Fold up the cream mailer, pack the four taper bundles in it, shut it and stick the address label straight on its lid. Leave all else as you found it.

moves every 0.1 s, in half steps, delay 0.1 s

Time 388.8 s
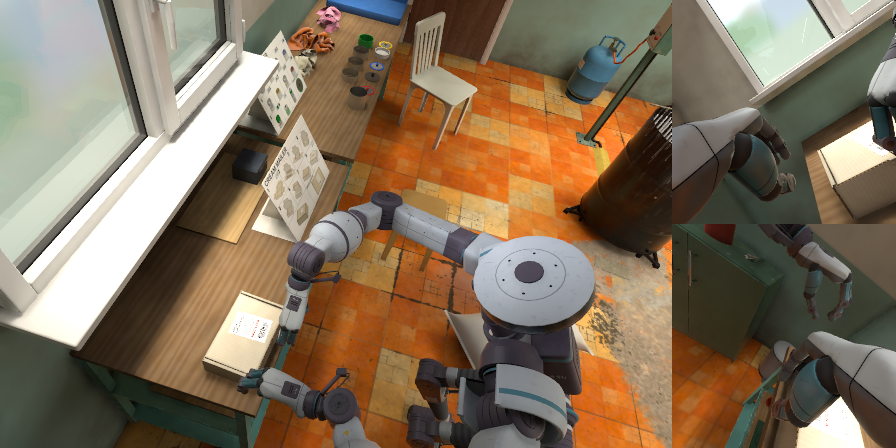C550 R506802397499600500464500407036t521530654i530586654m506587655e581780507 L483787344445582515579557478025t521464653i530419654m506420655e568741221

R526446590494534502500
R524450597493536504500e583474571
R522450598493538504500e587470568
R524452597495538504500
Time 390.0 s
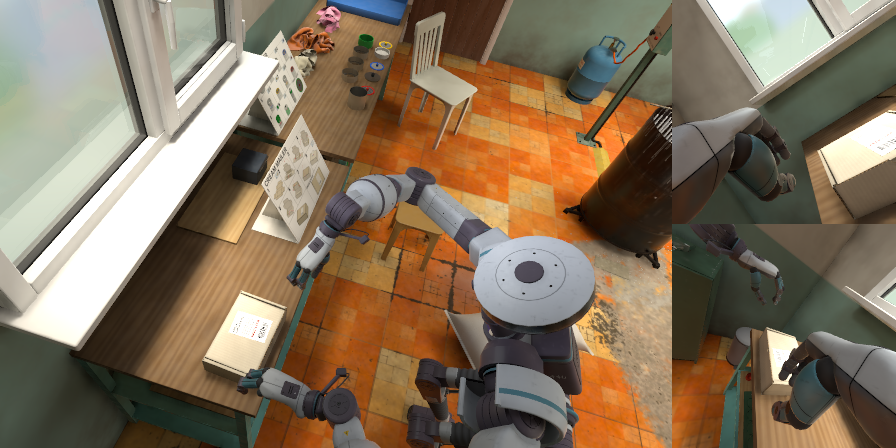C550 R513785429493600494429491430037t521529653i530587654m506587655e608772528 L483787344445582515579557478025t521464653i530419654m506420655e568741221

R500500500
hold
hold
hold
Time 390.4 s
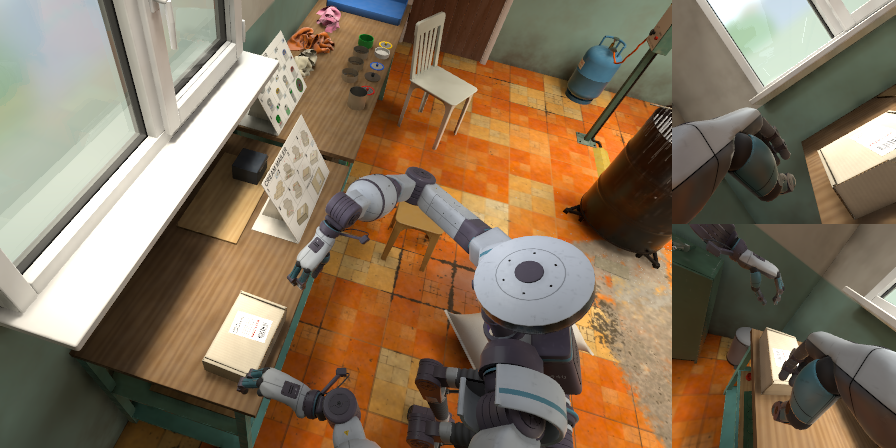C550 R513785429494600494429491430037t521529653i530587654m506587655e608772528 L483787344445582515579557478025t521464653i530419654m506420655e568741221

hold
hold
hold
hold
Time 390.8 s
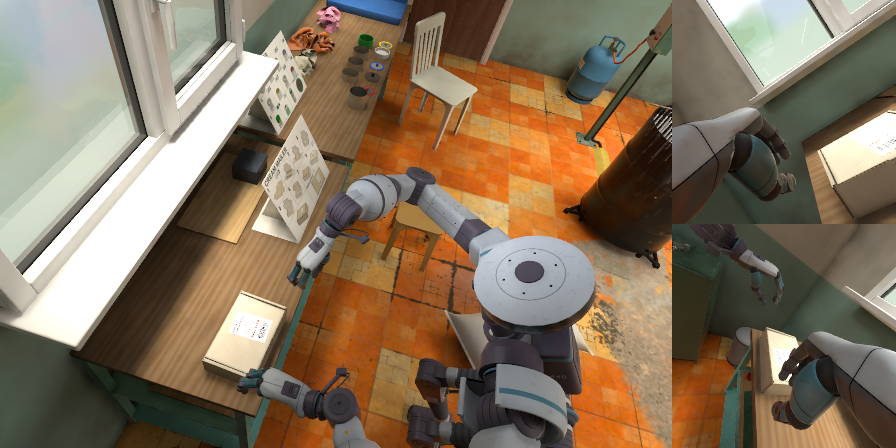C550 R513785429494600494429491430037t521529653i530587654m506587655e608772528 L483787344445582515579557478025t521464653i530419654m506420655e568741221

done
